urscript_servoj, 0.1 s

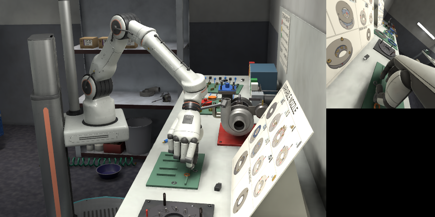R joints 54 32 92 -66 56 81, 349 -615 844, -3 -5 -100, -46 -89 6, 8, tips 24 45 155, 25 88 157, 8 61 105, -14 57 94, -30 55 85. Torso joints 427. Base. Camera 27 -1835 1450, 17 94 -30, 98 -19 -3
servoj([0.9491, 0.5591, 1.6104, -1.1563, 0.9774, 1.4206])
rq_move(240)
set_thumb([0.024, 0.045, 0.155])
set_index([0.025, 0.088, 0.157])
set_middle([0.008, 0.061, 0.105])
set_ring([-0.014, 0.057, 0.094])
set_little([-0.030, 0.055, 0.085])
set_torso([0.427])
set_base([0.000, 0.000, 0.0000])

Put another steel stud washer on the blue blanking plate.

servoj([0.9434, 0.5968, 1.5875, -1.1640, 0.9707, 1.4413])
set_index([0.025, 0.089, 0.156])
set_middle([0.009, 0.061, 0.105])
set_ring([-0.014, 0.057, 0.093])
set_little([-0.029, 0.055, 0.084])
